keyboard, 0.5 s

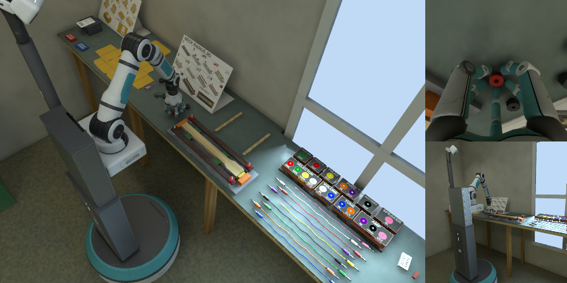R -176 1430 1361, 0 100 0, 81 0 58, 38, tips 0 -27 147, 26 -8 146, 16 22 147, -16 22 147, -26 -8 146. Base. Camera 1446, 3 78 62, 100 -3 0

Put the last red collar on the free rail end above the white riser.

> x18 thumb 0 7 -3 index -9 3 -4 middle -6 -8 -4 ring 6 -7 -4 little 9 3 -4
